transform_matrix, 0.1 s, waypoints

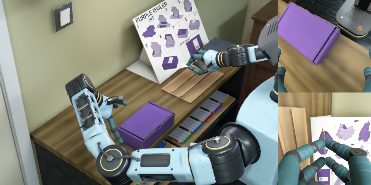R 549 -289 935, 87 8 -49, 49 5 87, 0, tips 19 -5 130, 19 7 130, -19 7 130, -19 -5 130. L 519 157 916, -24 -49 -83, -62 74 -26, 112, tips 19 78 123, 19 -78 124, -19 -77 124, -19 78 123. Base. Camera -275 907 1879, 54 -58 -61, -73 -69 1
right matrix: -0.095 0.491 0.866 0.549 0.995 0.047 0.082 -0.289 -0.001 0.870 -0.493 0.935; gripper: 0.000; thumb: 0.019 -0.005 0.130; index: 0.019 0.007 0.130; middle: -0.019 0.007 0.130; ring: -0.019 -0.005 0.130
left matrix: -0.743 -0.623 -0.244 0.519 -0.458 0.739 -0.494 0.157 0.489 -0.255 -0.834 0.916; gripper: 0.112; thumb: 0.019 0.078 0.123; index: 0.019 -0.078 0.124; middle: -0.019 -0.077 0.124; ring: -0.019 0.078 0.123
base: 0.000 0.000 0.000

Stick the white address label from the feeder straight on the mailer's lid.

right matrix: -0.090 0.455 0.886 0.539 0.996 0.041 0.081 -0.156 0.001 0.889 -0.457 0.933; gripper: 0.001; thumb: 0.019 0.000 0.128; index: 0.019 -0.005 0.125; middle: -0.019 -0.005 0.125; ring: -0.019 0.005 0.125
left matrix: -0.907 -0.391 -0.154 0.537 -0.330 0.890 -0.313 0.114 0.260 -0.233 -0.937 0.910; index: 0.019 -0.078 0.123; middle: -0.019 -0.078 0.123
base: 0.000 0.001 0.000
